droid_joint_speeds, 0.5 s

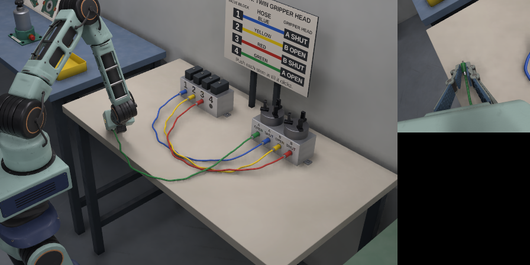R joints -25 54 -20 125 -64 -60 -168, 450 237 23, 24 69 -68, 95 -32 0, 15. Torso joints 439. Base. Camera -407 -1231 1156, 54 62 -57, 75 -66 0

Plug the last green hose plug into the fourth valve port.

[-0.03, -0.27, -0.05, 0.11, -0.03, 0.13, 0.20, 1.00, 0.000, 0.000, 0.000, 0.000]
